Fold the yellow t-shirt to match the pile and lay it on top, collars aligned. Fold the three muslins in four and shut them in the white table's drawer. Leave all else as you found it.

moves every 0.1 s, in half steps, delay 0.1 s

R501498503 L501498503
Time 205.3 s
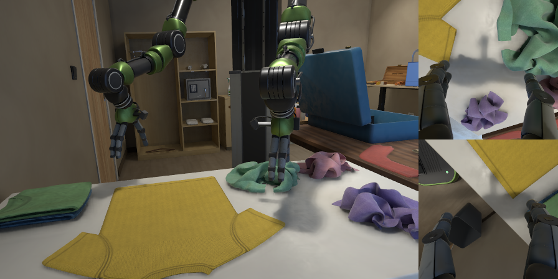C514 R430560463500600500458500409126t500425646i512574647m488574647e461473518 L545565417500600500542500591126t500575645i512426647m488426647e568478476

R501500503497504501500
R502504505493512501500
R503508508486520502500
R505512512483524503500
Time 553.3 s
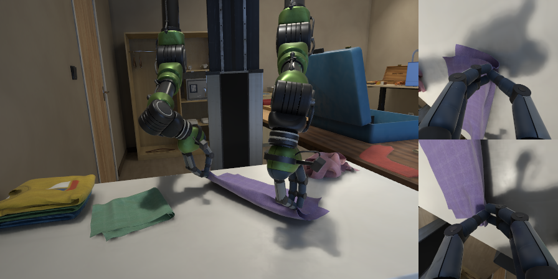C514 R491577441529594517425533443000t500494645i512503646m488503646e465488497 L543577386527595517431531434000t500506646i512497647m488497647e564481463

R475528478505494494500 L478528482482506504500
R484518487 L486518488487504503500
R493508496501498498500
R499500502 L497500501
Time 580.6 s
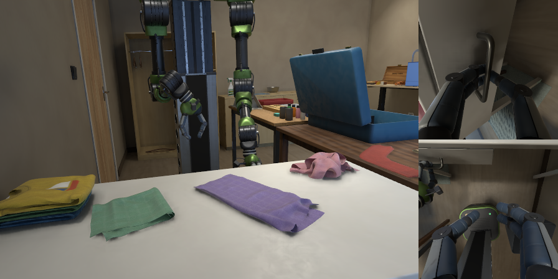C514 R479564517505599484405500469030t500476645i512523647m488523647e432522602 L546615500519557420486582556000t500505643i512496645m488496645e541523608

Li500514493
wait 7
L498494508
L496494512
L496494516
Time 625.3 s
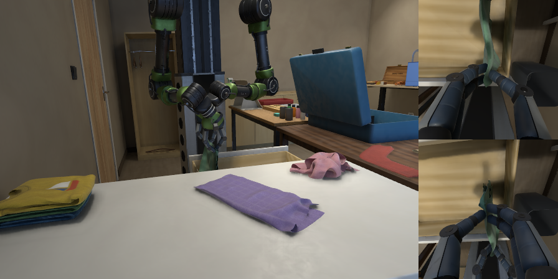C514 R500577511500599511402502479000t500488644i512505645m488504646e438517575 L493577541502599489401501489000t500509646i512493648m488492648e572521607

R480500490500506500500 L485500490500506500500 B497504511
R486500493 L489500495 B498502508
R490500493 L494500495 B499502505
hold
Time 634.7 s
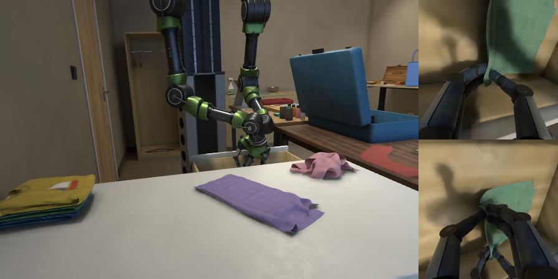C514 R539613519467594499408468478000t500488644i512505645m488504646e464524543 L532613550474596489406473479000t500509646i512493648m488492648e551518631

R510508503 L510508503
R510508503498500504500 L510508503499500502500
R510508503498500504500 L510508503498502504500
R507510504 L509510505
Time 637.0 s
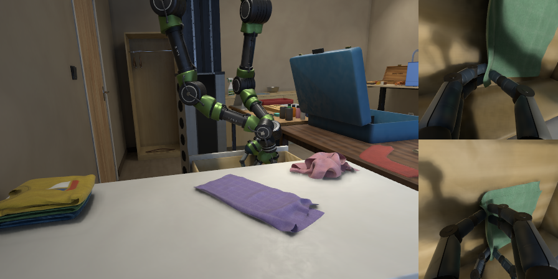C514 R546619521459591497411459479002t500488644i512507645m488507645e479522540 L539619551469594488408467480002t500510644i512491646m488491646e545519624

Rt500494501i500508501m500508501 Lt500508501i500493501m500493501
R499500502i500502500 L499500502t500502500
Rt500500501
Rt500501500 Lt500499500
Li500501500
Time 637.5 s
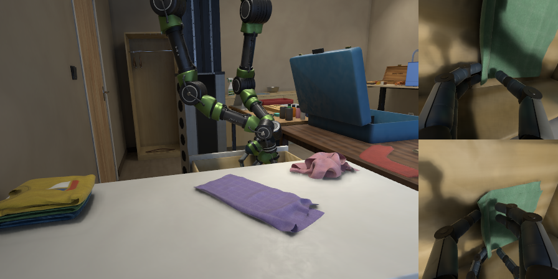C514 R546619521459591497411459479023t500479646i512520646m488520646e480522540 L540619551469594488408467480023t500521645i512480647m488480647e545520623

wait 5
R497498501 L497500501
hold
hold
hold
R515494505501500498500 L515492505
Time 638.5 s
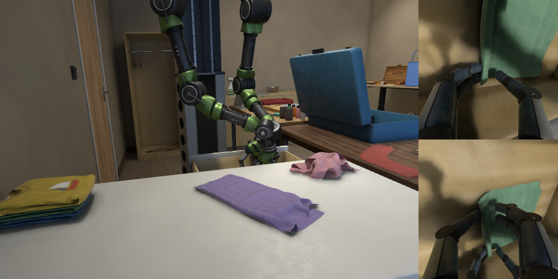C514 R546619521459591497411459479022t500480645i512519646m488520646e479522540 L539619551469594488408467480022t500520645i512481646m488480647e545519623

R531486509502500496500 L531484509
R537472510502500492500 L536470509502498496500
R529458508503500490500 L529460508502498492500
R519444507503500486500 L520446506504500488500
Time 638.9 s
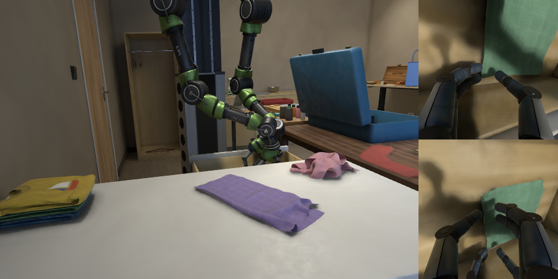C514 R551616522462592498410462478022t500480645i512519646m488520646e481521539 L544616552470595488407468480022t500520645i512481646m488480647e541519623

R512434504504500484500 L512436506503500486500
R502430501504500484500 L504430502503500486500
R497428496504500484500 L496428500501500485500
R492426494504500484500 L490426497499500484500
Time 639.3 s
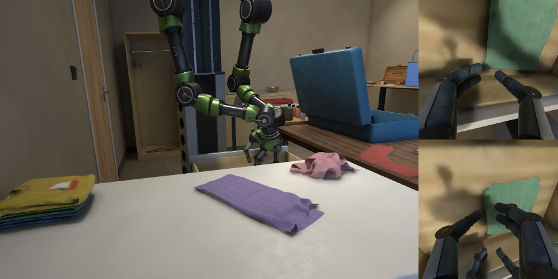C514 R554605523471596500407471478022t500480645i512519646m488520646e475523541 L547605553478597490405476479022t500520645i512481646m488480647e538517629

R488426492505500482500 L488424496499498484500
R486426488505502482500 L484424496499498484500
R484426487505502482500 L483426494499498484500
R483428485503500486500 L479430492498500486500
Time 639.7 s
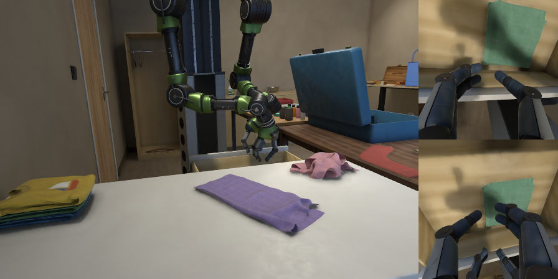C514 R552591521482598502404483478022t500480645i512519646m488520646e465524543 L545591552488599489403486478022t500520645i512481646m488480647e541513639

R481432484500500487500 L480432490499500488500
R476436481499500488500 L476436490501500489500
R473440482499500488500 L473438486500500491500
R472444479501500489500 L471444485497500492500
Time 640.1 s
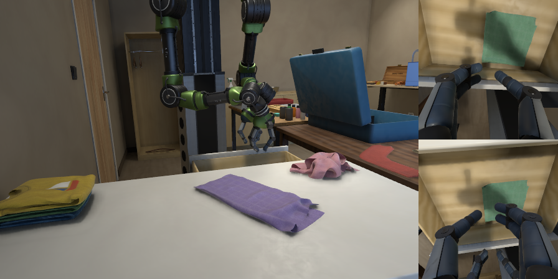C514 R549579518491600503403492478022t500480645i512519646m488520646e458524546 L542579551496599489403494478022t500520645i512481646m488480647e550511645

R472448479501500489500 L471446483497500492500
R472452479500500491500 L471452485499500493500
R473458482500500491500 L472458484499498493500
R482472486 L482472491
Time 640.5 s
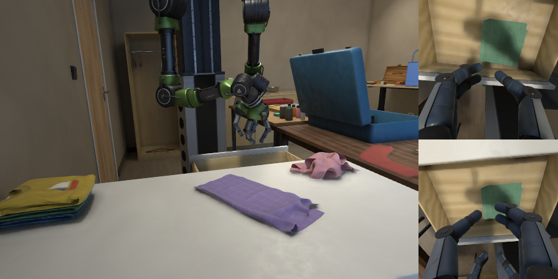C514 R544570514497600503403498478022t500480645i512519646m488520646e453524548 L537570548501599488402499478022t500520645i512481646m488480647e560511644

hold
hold
hold
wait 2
B501501497
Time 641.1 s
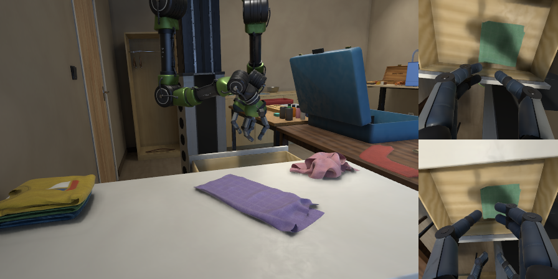C514 R543568513499600503403500478022t500480645i512519646m488520646e452524549 L535567547502599488403500477022t500520645i512481646m488480647e564512642

B503504487
B506508472
B509511457
B513514446
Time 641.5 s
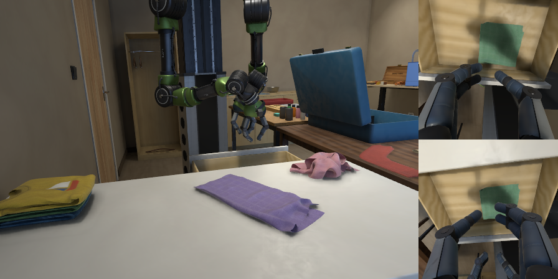C514 R541567511499600503402500482022t500480645i512519646m488520646e452524551 L535567545502599488402500482022t500520645i512481646m488480647e568512639

L501500498 B515516437
B516518431
B517519428
B517518428
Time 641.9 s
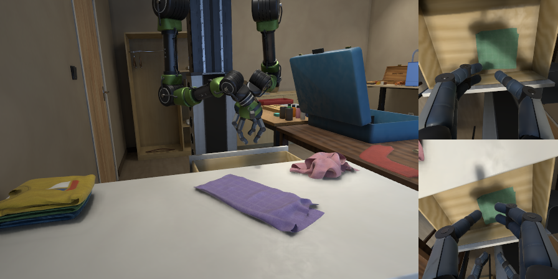C514 R535568502500600503400500500022t500480645i512519646m488520646e455524558 L536567536500599488400500500022t500520645i512481646m488480647e585512623

B516517432
B514515440
B511513450
B508510462
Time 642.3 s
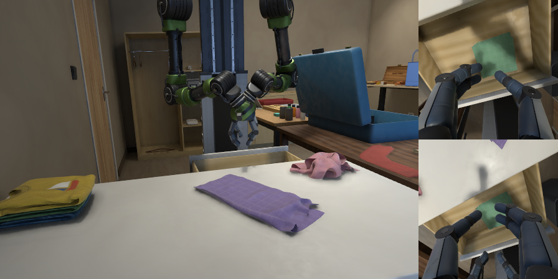C514 R527568493501600504402500520022t500480645i512519646m488520646e459524564 L534567527497599488402500520022t500520645i512481646m488480647e600512602

B505506476
hold
hold
R498498499t500498500i500501500m500501500 L498498499t500501500i500498500 B500500500
